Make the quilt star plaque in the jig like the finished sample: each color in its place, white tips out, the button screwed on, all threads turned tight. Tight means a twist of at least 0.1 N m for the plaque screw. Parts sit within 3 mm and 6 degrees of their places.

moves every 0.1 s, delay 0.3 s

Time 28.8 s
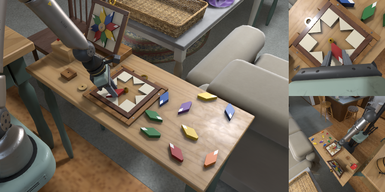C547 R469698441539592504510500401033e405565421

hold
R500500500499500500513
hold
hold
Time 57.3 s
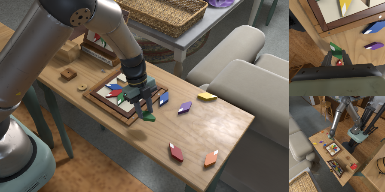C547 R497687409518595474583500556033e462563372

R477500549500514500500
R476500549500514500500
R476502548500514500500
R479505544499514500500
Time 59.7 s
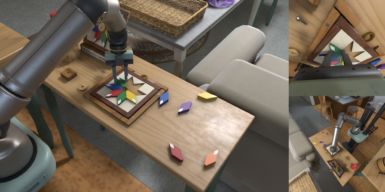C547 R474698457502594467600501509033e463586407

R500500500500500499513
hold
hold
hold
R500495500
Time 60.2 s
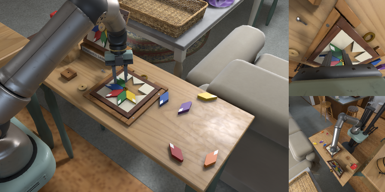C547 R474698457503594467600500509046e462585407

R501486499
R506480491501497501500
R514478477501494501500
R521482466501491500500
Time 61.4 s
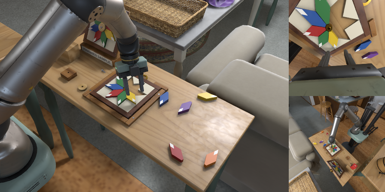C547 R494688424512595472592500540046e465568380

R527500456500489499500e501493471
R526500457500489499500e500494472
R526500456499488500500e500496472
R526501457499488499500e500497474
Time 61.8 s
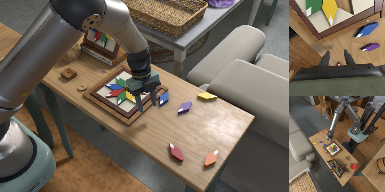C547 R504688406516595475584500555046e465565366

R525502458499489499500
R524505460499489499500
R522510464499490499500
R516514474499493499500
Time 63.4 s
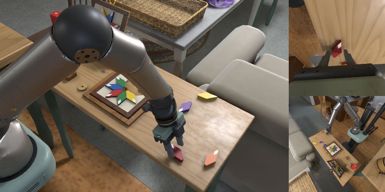C547 R524699372526594480562500578046e471569350

hold
hold
R500500500500500500460
R500500500500500500460
R500500500500500500467
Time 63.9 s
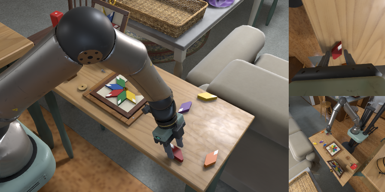C547 R524700372526594480562500578046e471570350

hold
R500495500
R499486501500501500500e493493494
R496477507500507500500
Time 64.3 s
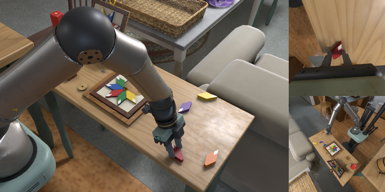C547 R524700372526594480562500578033e471570350

R491473517500518501500
R487477526500527501500
R485486531499531500500
R483494532499534500500
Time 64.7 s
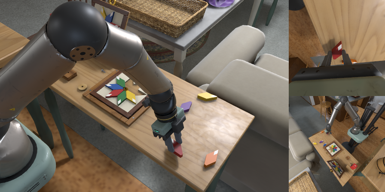C547 R522691376523595477573500569033e467565351

R483498533500534500500
R483499533500534500500e508511521
R482500534500534501500
R482501535501534501500
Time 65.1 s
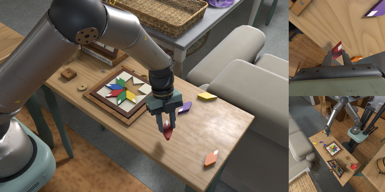C547 R515687390509594468597500525033e468567362

R483500535500534500500
R483500535500534500500
R483500536500534500500
R483500535500534500500
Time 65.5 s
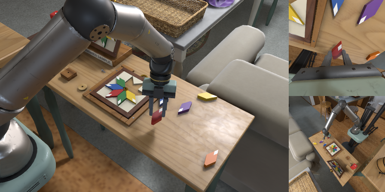C547 R507687406491594468596500472033e470571372

R483500536501534500500e501507512
R483500536501534500500e501507511
R484501536500534500500
R484503536500533500500
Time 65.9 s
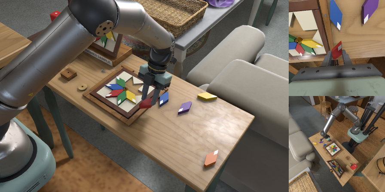C547 R500687422476594477568500427033e471575379

R486507534501531500500
R489511527501525500500
R493513517500515500500
R497511508500507500500
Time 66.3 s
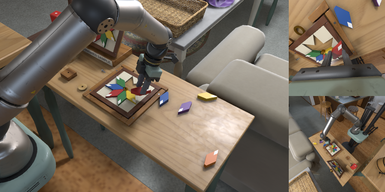C547 R493688438468594492524500403033e470577385

R499505503501503500500
hold
hold
hold
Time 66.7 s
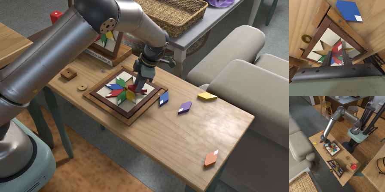C547 R491693443467594497509500400033e470579388

R500502499
R500505499
R499506500
R498505501
R498505500
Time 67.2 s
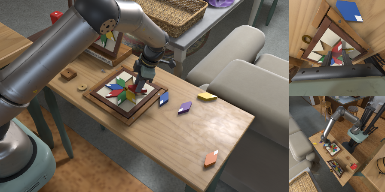C547 R491693443467594498509501400033e471580388

R500505500
R501505500
R502505500
R501504499
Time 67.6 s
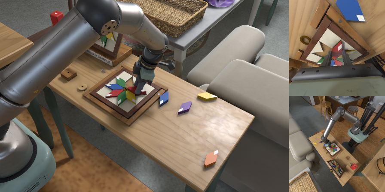C547 R491696443467594497509500400033e471581389

R501503499
hold
hold
hold
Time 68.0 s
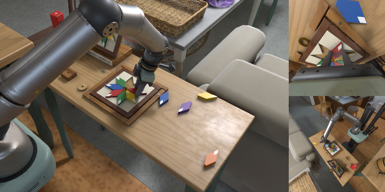C547 R491698443467594498509501400033e472582389

hold
hold
R500500499
hold
hold
R500500499499500500513
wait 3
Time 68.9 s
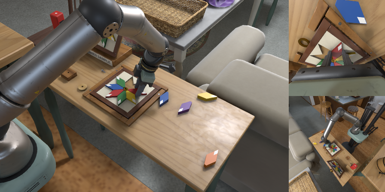C547 R491698443467594498509501400033e472582389

R500495501
R501486500
R512479498495502499500
R529478496488506497500e497503510
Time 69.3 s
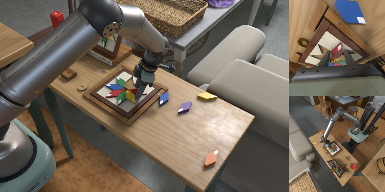C547 R491697442467594497509500400046e472582389

R542483495483508493500e499514519
R551492493481509489500
R554498494483510485500
R556501494486511481500
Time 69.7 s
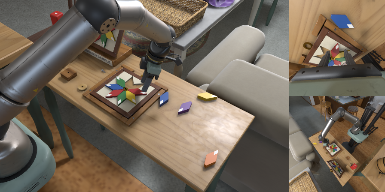C547 R503688441471595484501484401046e470583393

R557501495491511477500
R558502496495510475500
R558502497500509475500
R557502498506509476500
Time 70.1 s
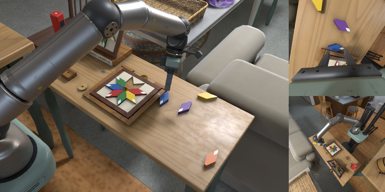C547 R527688438493594467477467409046e470593403

R553506499510509479500
R548511500513508483500
R536516501511506487500
R521517500507503493500
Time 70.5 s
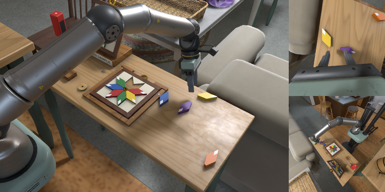C547 R552689436521594472454484413046e472599405

R509514501504501497500
hold
hold
hold
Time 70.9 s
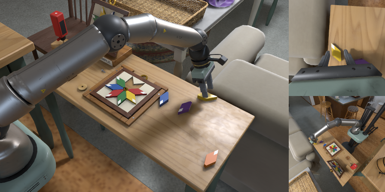C547 R563696436531593481448499415046e475604403

hold
R500505500
R500509500
R500510500
R500508500
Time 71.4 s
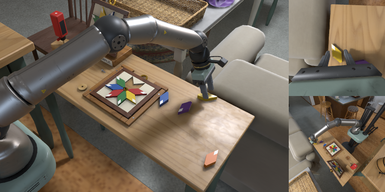C547 R563696436531593481448500415046e475604403

R500505500
hold
hold
R500500500500500500460
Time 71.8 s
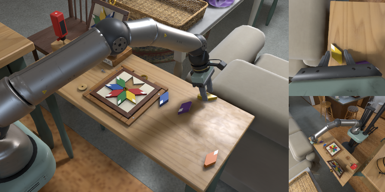C547 R563700436531593481448500415046e476607404

R500500500500500500460
R500500500500500500463
hold
R500498500
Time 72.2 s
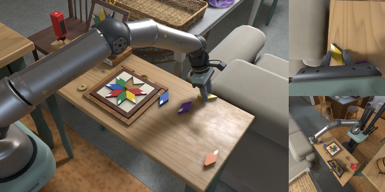C547 R563700436531593481448500415033e476607404

R499490500
R496480501500498500500e497482495
R484473504500491500500e490464493
R470473508500484500500e481451493
R458480512500479500500e476451493
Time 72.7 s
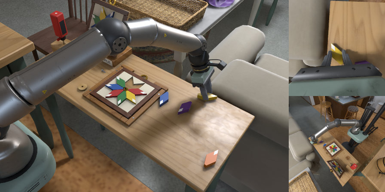C547 R562697437531593481448500414033e475603403

R451491514500475501500e476457492
R449497514500473501500e477463492
R448499515500473500500e479469493
R447500514500473500500
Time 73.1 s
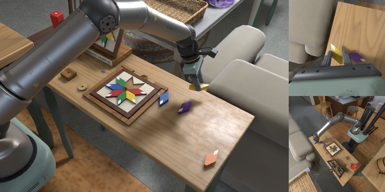C547 R548687441536593490473500404033e465582400

R447500514500473501500
R447500514499473501500
R447500515499472500500
R447500515500473500500
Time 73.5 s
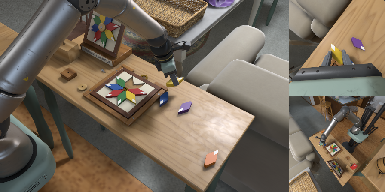C547 R522687448536593508521500402033e456569397

R448501513500474501500
R452505512500475501500
R458509511500479500500
R471513508500486500500
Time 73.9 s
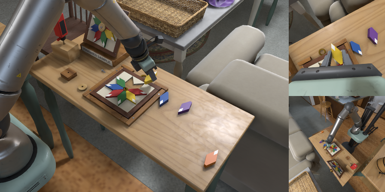C547 R501687454531593520555500416033e448562395

R485514504500492501500
R494509501
hold
hold
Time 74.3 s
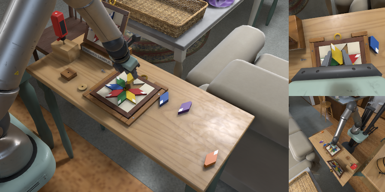C547 R485691459524593528576500435033e446562398

hold
R501503499
R501505499
R500506498
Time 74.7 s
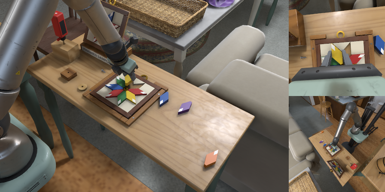C547 R484693459523593528577500436033e446563398

R499505498
R500505498
R501505499
R500506501
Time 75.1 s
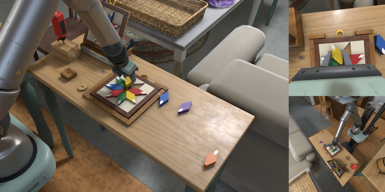C547 R484695458523593528577500436033e446564400

R500506502
R501504501
R500502500
R500501500
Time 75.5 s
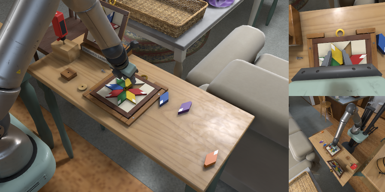C547 R484698458523593528577500436033e446565402

hold
hold
R500500500500499500513
hold
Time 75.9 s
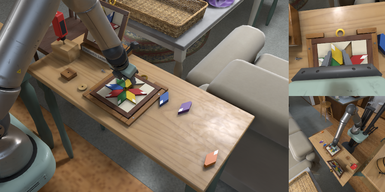C547 R484698458523593528577500436033e446566403

hold
hold
R500499500
R501491500
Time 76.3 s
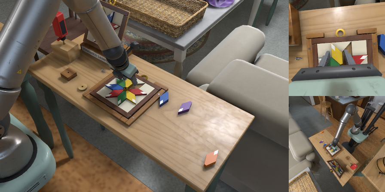C547 R484698458523593528577500437046e446566403

R504482498499501500500
R516478490496503503500
R528480482494504507500
R538487475493505509500
R540496473491505509500
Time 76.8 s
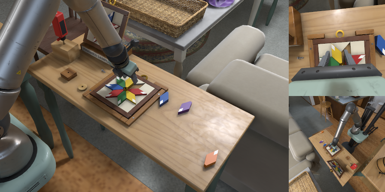C547 R486693458523594526577500436046e450563394

R541501473491505509500
R541504473491505509500
R536508475492505508500
R530513480493504506500
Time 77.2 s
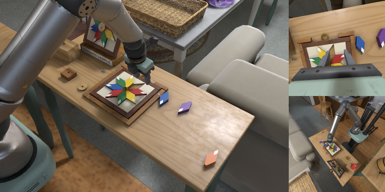C547 R502688446512598513571501430046e466569380

R520516487495503503500
R510516494497502501500
R503509498
R501503499500500500500
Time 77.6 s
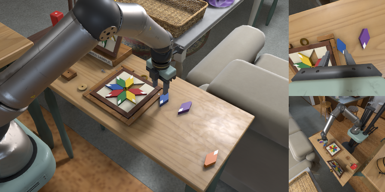C547 R517693436501600502566501425046e475579378

hold
hold
hold
hold
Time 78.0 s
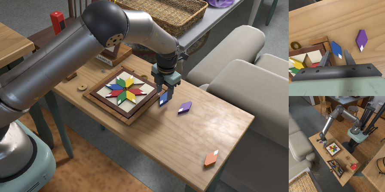C547 R518696435500600500566500424046e476581378

R500504500
R500509500
R500510501
R500508501
R500504500
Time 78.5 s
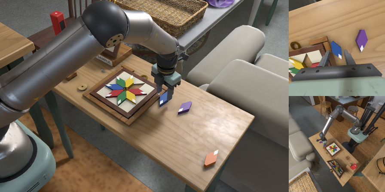C547 R518697435500600500566500424046e476582379

hold
hold
hold
R500500500500500500460
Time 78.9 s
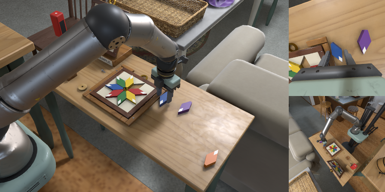C547 R518700435500600500566500424046e477583379

R500500500500500500460
R500500500500500500460
R500500500500500500490
R500495500500499500490
R499485501500498500490
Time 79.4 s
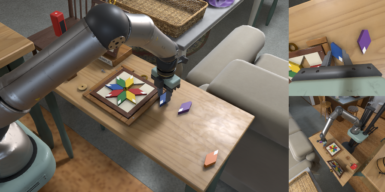C547 R518700435500600500566500424033e477583379

R496478502500490500500
R492478505500478500500
R488482507500470500500
R486488508500466500500e501497491
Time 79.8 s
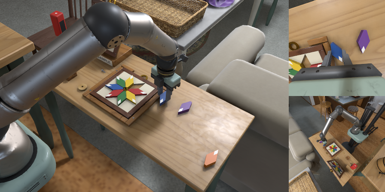C547 R518696435500600500568500427033e475580378

R486492508500465500500
R487495507500465500500
R486496508499465500500
R487498508499466500500
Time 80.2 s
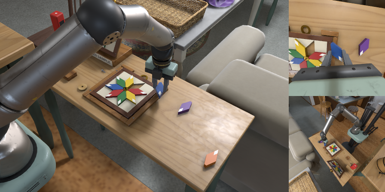C547 R513689439500600500594500466033e475578374

R487499508500465501500
R486499507500465501500e506506494
R486500508500465500500e505506495
R487500508501465500500e504506498
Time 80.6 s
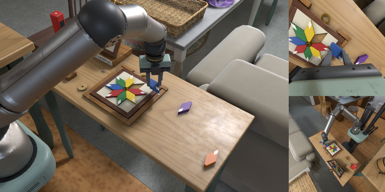C547 R507687442500600500598500520033e476579373

R486501508500466500500e504506498
R486501508500466500500
R487502508500465500500
R487503507500465500500
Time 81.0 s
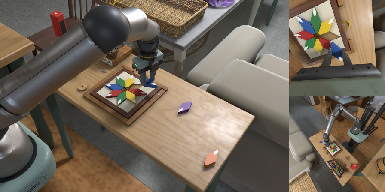C547 R501687446500600500573500568033e478582372

R487505508500466500500
R487507508500468500500
R489509506500474500500e506511501
R493510504501482500500
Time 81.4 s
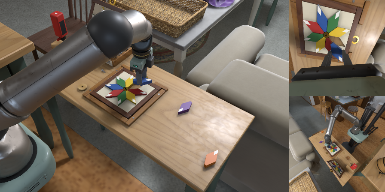C547 R495688449500600500527500596033e479585373

R497509502501490500500
hold
R499501500
hold
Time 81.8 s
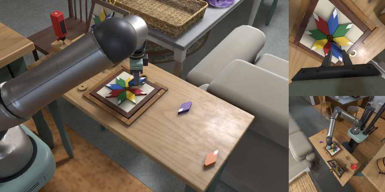C547 R491692452500600500492500600033e482589373

hold
R500502500
R499504499
R498505499
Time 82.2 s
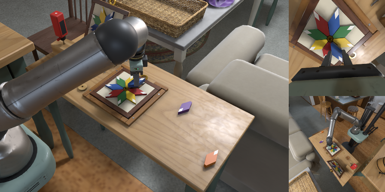C547 R490693452500600500491500600033e482589373

R498505499
R499506499
R500506500
R500505500
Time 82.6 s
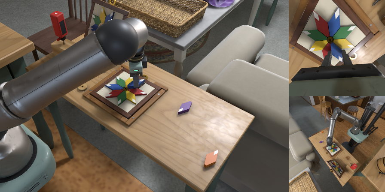C547 R490695451500600500491500600033e482590374

R501504501
hold
hold
R500500500500500500500
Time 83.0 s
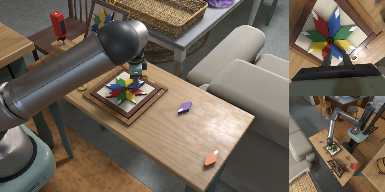C547 R490697451500600500491500600033e482591375

hold
R500500500500500500521
hold
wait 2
R500498500
